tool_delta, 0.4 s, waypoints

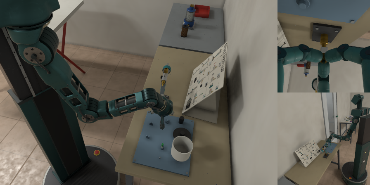R 137 835 742, 9 75 66, -85 -29 44, 6, tips 0 -11 136, 10 6 136, -10 6 136. Base. Camera 1735, 1 70 71, 100 -2 0

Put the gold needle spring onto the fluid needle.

R442535497471437525494t500503498i496498497m504497497 B500500500
